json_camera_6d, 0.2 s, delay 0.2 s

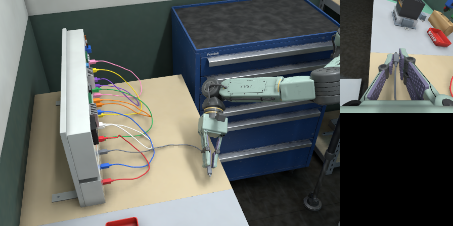R 126 152 1169, -10 92 -37, -96 -18 -19, 12. Base. Camera 914, -3 -78 -62
{"arm": {"position": [0.126, 0.152, 1.169], "rotation": [0.247, -0.338, -0.908, -0.964, -0.181, -0.195], "gripper": 0.012}, "base": [0.000, 0.000, 0.000]}

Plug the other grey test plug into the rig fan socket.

{"arm": {"position": [0.086, 0.139, 1.149], "rotation": [0.069, -0.180, -0.981, -0.947, -0.320, -0.007], "gripper": 0.000}, "base": [0.000, 0.000, 0.000]}
